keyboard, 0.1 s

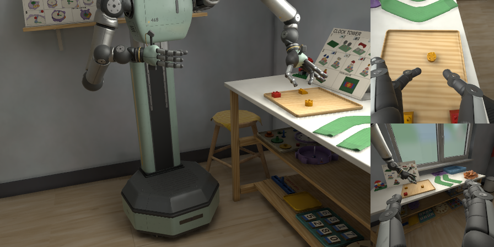R -30 233 1431, 99 7 -12, -12 2 -99, 126, tips 0 -75 145, 23 74 147, 0 74 147, -23 74 147. L 480 401 1563, 9 77 -63, -99 2 -12, 45, tips 0 32 145, 23 -97 134, 0 -31 146, -23 -103 129. Base. Camera 1253, -2 34 94, 100 7 0

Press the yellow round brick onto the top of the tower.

L> d2 f8 s14 k1 e1 x1
